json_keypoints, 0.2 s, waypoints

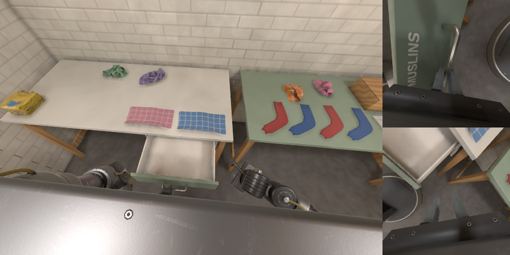R 331 -198 901, 42 0 -91, 78 -51 36, 30. L 260 144 687, 65 -2 -76, -76 0 -65, 12. Base. Head 6 57. Camera 121 6 1597, 54 5 -84, 10 -99 0
{"right": {"points": [280.5, -197.9, 1010.3, 311.1, -185.0, 892.2, 350.6, -210.7, 910.5]}, "left": {"points": [181.9, 146.3, 778.1, 247.7, 143.9, 676.6, 271.8, 143.9, 697.1]}, "base": [0.0, 0.0, 0.000], "head": [0.100, 0.999]}

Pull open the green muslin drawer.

{"right": {"points": [279.6, -197.1, 1010.7, 310.4, -184.3, 892.7, 349.8, -210.0, 911.0]}, "left": {"points": [170.4, 148.9, 778.8, 239.8, 147.6, 680.4, 255.2, 147.4, 693.3]}, "head": [0.101, 0.999]}
